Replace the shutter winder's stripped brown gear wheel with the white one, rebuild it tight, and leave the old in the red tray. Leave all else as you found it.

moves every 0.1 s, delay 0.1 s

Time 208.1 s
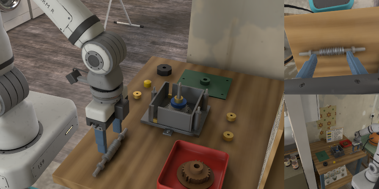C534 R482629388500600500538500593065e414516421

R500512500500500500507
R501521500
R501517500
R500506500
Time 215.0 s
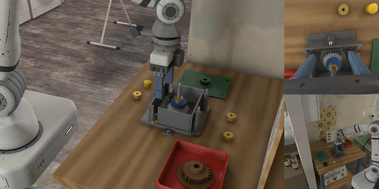C534 R516617430500600501538500593072e432519426

R528479529
R535494536
R536503537
R536511537
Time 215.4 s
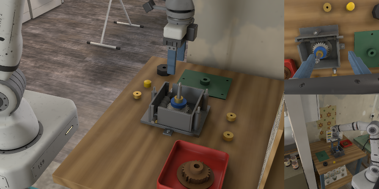C534 R525606440500600500538500593072e438521429

R535517537
R534523535
R532527533500500499500
R530532531
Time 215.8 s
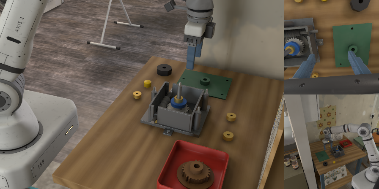C534 R540612456499600500538500593072e454528436

R526534527
R518533519
R510526511
R504513505
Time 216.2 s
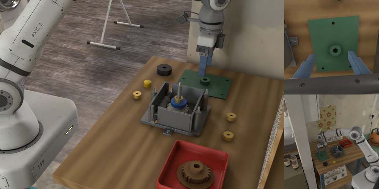C534 R551626467500600500538500593072e467538442

hold
hold
hold
hold
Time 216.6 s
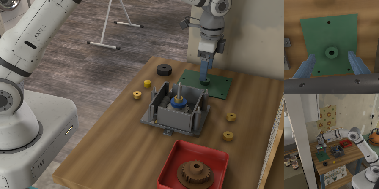C534 R552629468500600500538500593072e469539443

R500515499500500500478
R500528499
R501523500
R501507500
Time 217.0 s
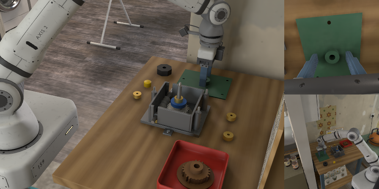C534 R552637468500600500538500593056e470541444

hold
hold
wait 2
R499500500500500500460
R500500500500500500460
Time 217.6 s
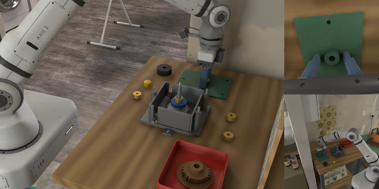C534 R552637468500600500538500593050e471542444

R500500500500500500460
R500500500500500500460
hold
hold
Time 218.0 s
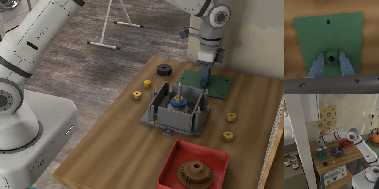C534 R552637468500600500538500593031e471542444

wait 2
R499494500
R500486500
R500470500
R500456500
R498448497
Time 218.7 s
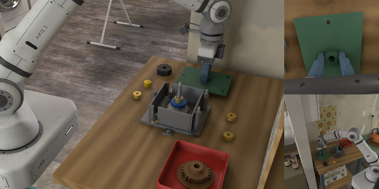C534 R552632468500600500538500593031e469540443

R495449492
R488456481
R481465470
R475475461
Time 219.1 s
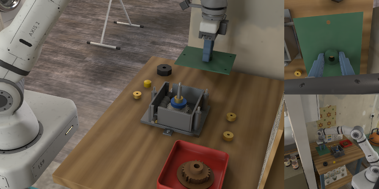C534 R550611464500600500538500593031e462534440

R473483458
R472490456
R472494456
R471497456
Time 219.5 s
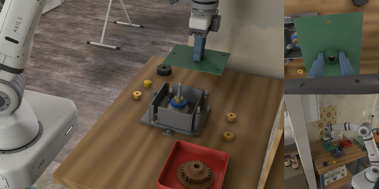C534 R539604447500600500538499593031e450526432

R472499457
R477506464
R483513473
R491516486
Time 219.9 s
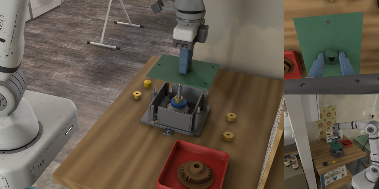C534 R528604430501600501538499593031e439521426

R497514495
R499513500
R500511501
R500507500
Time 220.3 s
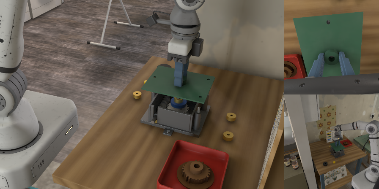C534 R526611426500600500538500593031e439521425

R500502500
hold
hold
hold
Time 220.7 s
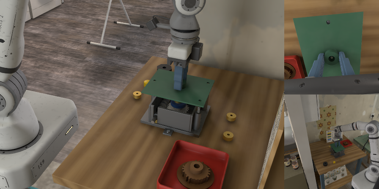C534 R526613426500600500538500593031e439521425

R500505500
R500512500
R500513500
R500509500
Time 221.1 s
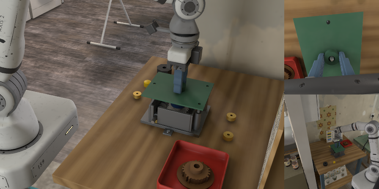C534 R526616426500600500538500593031e440521425

hold
hold
hold
R500506500
R500512500
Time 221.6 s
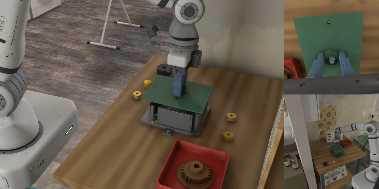C534 R526618426500600500538500593031e441522425

R500510500
hold
hold
R499501500500500500519
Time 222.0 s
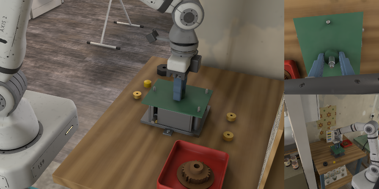C534 R526621426500600500538500593031e443522425

hold
hold
hold
hold
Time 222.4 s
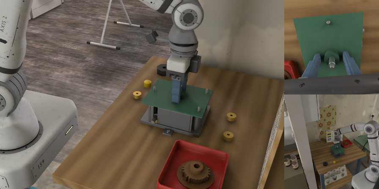C534 R526622426500600500538500593050e443522425

hold
R500487500
R501465500
R508456494
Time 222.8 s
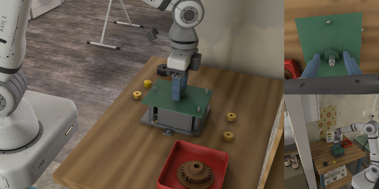C534 R526618426500600500538500593050e442522425

R522466482
R536484471
R542498465
R543508465
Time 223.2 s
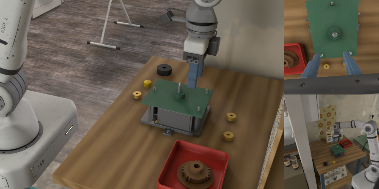C534 R536606418500600500538500593050e445523423

R542516465
R538526469
R529537476
R518542486
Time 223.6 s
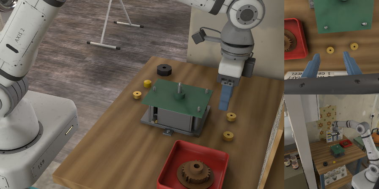C534 R553614404499600500538500593050e462533417

R507542494
R501530499
R499514500
R499503500
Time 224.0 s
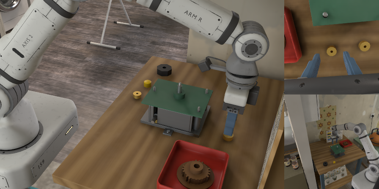C534 R556629401500600500538500593050e470539415

hold
hold
R500509500500500500492
R500519500
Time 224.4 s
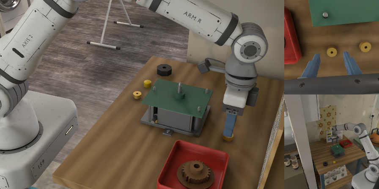C534 R556629401500600500538500593050e470539415

R500522500
R500517501
R500508501
R500502500
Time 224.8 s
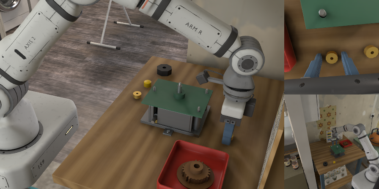C534 R556637402500600500538500593042e473541415

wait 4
R500500500500500500460
R500500500500500500460
R500500500500500500460
hold
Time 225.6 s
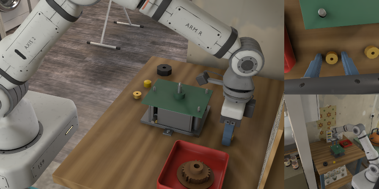C534 R556638401500600500538500593042e473541414

R500500500500500500467
hold
hold
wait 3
R500494500
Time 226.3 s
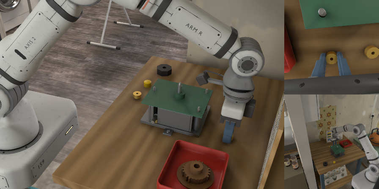C534 R556638401500600500538500593023e473541414

R500487500500497500500
R500480500500483500500
R499476501500467500500
R499474501500453500500
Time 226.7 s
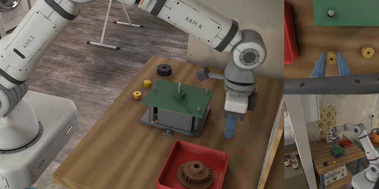C534 R556632401500600500522500597023e471540415

R498474501500445500500
R498475501500441500500
R497476501500440500500
R495477502500440500500
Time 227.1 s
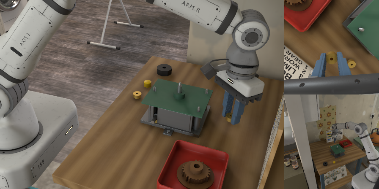C534 R555621402500600500446500584023e468537415

R492478503500440500500
R487482505500440500500
R482486507500440500500
R479491508500440500500
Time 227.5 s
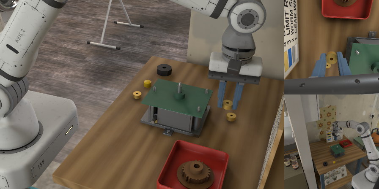C534 R551613404500600500401500513023e463533416

R478494509500439501500
R478498509500439501500
R478501509501442500500
R481507507501451500500
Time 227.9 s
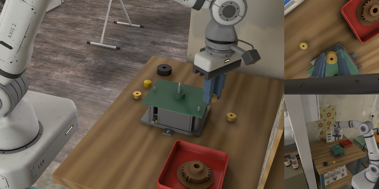C534 R542611407500600500426500432023e455528418

R485512506500463500500
R492513504500480500500
R497510501500493500500
R499509500
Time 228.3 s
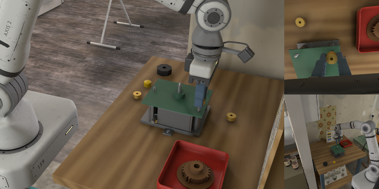C534 R537616409500600500463500407023e450526419

R500509500
R500505500
hold
hold
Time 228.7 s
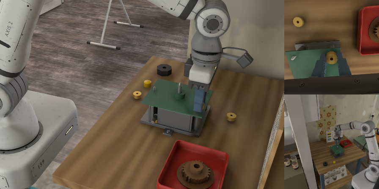C534 R537619409500600500463500407023e451526419

hold
R500503500
R500506500500504500500
R500506500500524500500
R500502500500546500500
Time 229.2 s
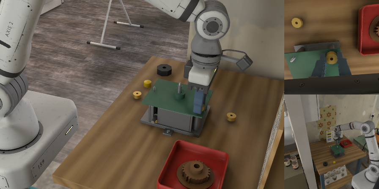C534 R537620409500600500458500409023e452526419

R499501500500559500500
R499501500500562500500
R499501500500562500500
R499501500500561500500
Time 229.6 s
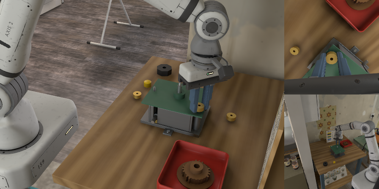C534 R537620409500600500405500470023e452526419

R499501500500561501500
R500501500500562501500
R500501500500562500500
R500501500500561500500
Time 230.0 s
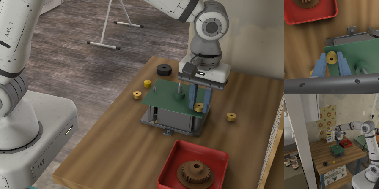C534 R537620409500600500417500555023e452526419

R500501500500561501500
R500501500500561501500
R500501500500561500500
R500501500500561500500
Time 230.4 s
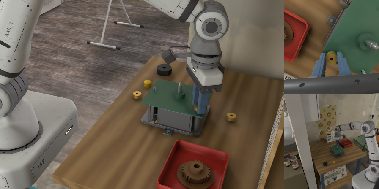C534 R536620409500600500490500599023e452526419

R500501500500562501500
R500501500500562500500
R500501500500561500500
R500501500500561500500
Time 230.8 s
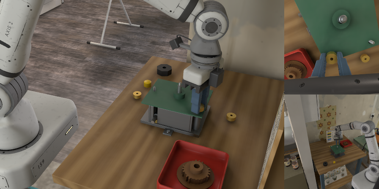C534 R536620409500600500571500571023e452526419

R500501500500561500500
R500501500500561500500
R500501500500561500500
R500501500500561500500
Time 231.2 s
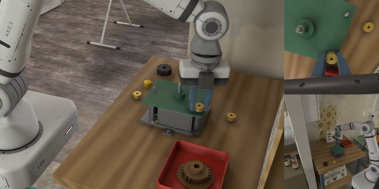C534 R537620409500600500600500490023e452526419

R500501499500562500500
R500501499500562500500
R500501499500561501500
R500501499500557501500
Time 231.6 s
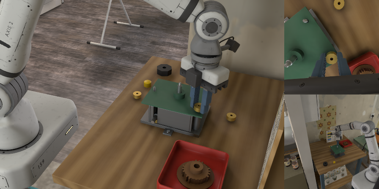C534 R537620409500600500555500416023e452526419

R500501500500537500500
hold
R500501500500502500500
hold
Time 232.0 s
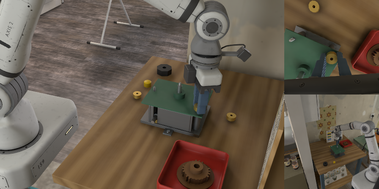C534 R537620409500600500514500401023e452527419

R500501500500500500511
hold
hold
hold
R500500500500495500500
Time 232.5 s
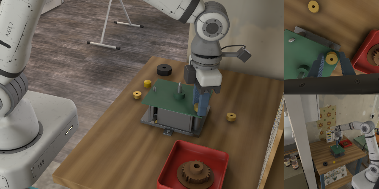C534 R537621409500600500514500401034e452527419

R499500500500476500500
R499500500500455500500
R500499500500444500500
R500499500500442500500
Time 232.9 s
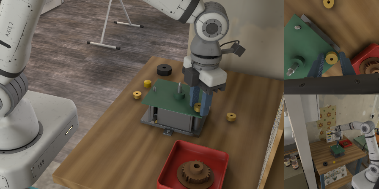C534 R537621409500600500563500422034e452527419

R500500500500442500500
R500500500500442500500
R500499500501442500500
R500499500501441500500
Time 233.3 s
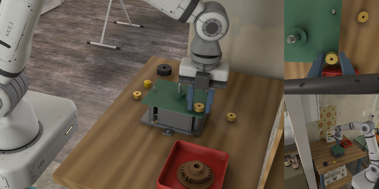C534 R537621409500600500599500485034e452527419

R500500500500441500500
R500500500500442500500
R499500500500442500500
R499500500500442500500
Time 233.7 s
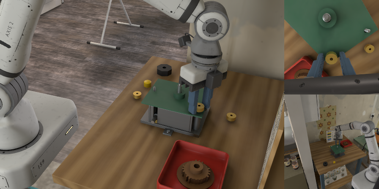C534 R537621409500600500577500564034e452527419

R500499500500441500500
R500499500500441500500
R500500500500442500500
R500500500500442500500
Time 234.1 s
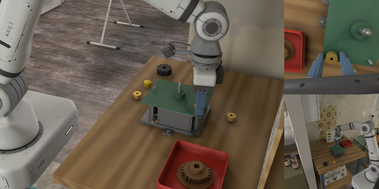C534 R537621409500600500503500600034e452526419

R500500500500442500500
R500500500500442500500
R500499500500442500500
R500499500500441500500
